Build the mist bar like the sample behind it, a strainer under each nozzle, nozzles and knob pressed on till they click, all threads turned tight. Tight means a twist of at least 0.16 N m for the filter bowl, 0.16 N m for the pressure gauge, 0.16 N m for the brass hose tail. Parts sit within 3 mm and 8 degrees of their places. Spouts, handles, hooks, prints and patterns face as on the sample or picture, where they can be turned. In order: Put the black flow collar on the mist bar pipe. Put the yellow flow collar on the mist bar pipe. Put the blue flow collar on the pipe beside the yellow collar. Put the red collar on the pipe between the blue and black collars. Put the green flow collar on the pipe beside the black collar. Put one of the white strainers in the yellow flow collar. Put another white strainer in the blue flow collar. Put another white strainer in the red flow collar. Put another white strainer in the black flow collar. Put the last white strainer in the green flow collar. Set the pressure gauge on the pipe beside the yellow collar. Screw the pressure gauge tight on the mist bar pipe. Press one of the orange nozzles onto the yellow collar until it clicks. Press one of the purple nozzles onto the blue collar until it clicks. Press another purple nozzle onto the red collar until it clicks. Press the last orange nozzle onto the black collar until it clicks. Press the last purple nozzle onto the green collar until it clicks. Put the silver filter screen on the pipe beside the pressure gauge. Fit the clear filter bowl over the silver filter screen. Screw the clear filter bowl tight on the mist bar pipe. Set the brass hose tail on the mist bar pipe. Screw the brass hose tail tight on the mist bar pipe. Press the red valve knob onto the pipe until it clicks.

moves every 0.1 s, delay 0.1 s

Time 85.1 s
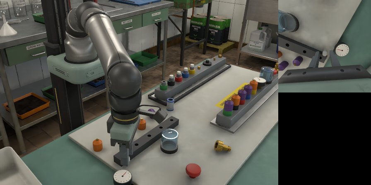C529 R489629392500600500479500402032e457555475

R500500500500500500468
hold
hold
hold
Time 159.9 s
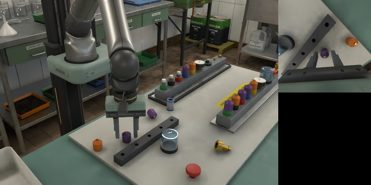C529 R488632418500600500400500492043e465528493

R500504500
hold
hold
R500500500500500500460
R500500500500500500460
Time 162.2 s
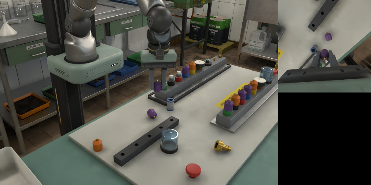C529 R515610466500600500400500492026e468503529

R527485544
R527486545
R528489545
R527494544
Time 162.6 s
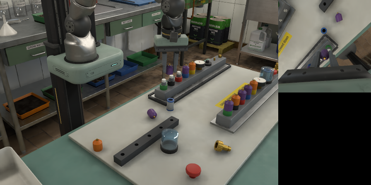C529 R527604486500600500400500492026e468500539

R522507536
R516518526
R509520514
R503515505
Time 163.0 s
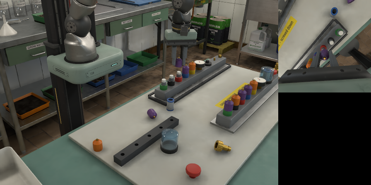C529 R535608500500600500400500492026e472501542

R500508500500500500500
hold
hold
hold
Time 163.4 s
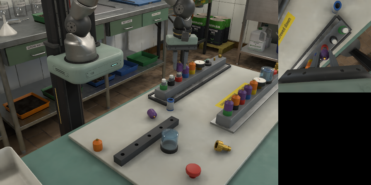C529 R535611501500600500400500492026e473502542

hold
R499502499
R499504499
R500505500
R500505501
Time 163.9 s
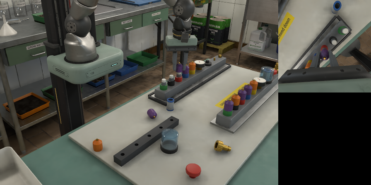C529 R535612501500600500400500492026e473502542

R500505500
R500505500
R500506500
R500506500
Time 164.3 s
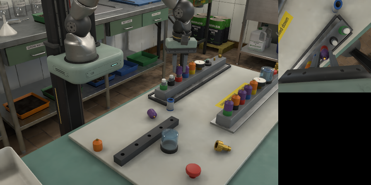C529 R535615501500600500400500492026e474503541

hold
hold
R501501500
R501499500
hold
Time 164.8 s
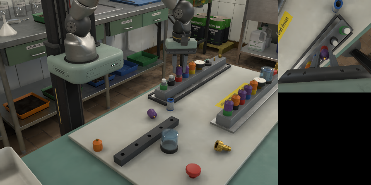C529 R535615501500600500400500492026e474503541

hold
hold
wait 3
R500502500
R500504500
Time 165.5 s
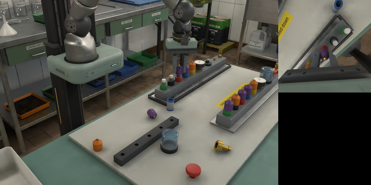C529 R535615501500600500400500492026e474503541

R500504500
hold
hold
R500507500
R500511500
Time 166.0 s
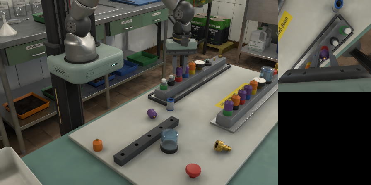C529 R535616501500600500400500492026e475503541

R500513500
R500514500
R500513500
hold
